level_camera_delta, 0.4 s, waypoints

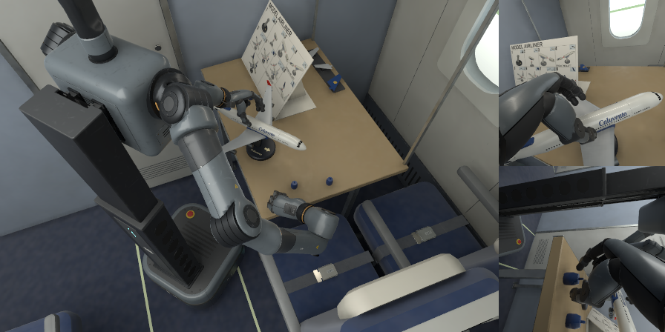R 43 1054 544, -6 68 73, -98 -19 9, 21, tips 17 20 123, 26 72 125, 6 44 75, -13 40 67. L -37 898 797, 39 90 -17, -54 8 -83, 56, tips 17 -10 124, 27 -83 125, 6 -83 124, -13 -40 66. Base. Camera 1939, -5 84 55, 100 6 0

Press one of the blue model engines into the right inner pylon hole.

R499510502500500500499t500501500i500498500m500500500 L500500500500500500501t500500500i500500500m500500500r500500500 B500500500
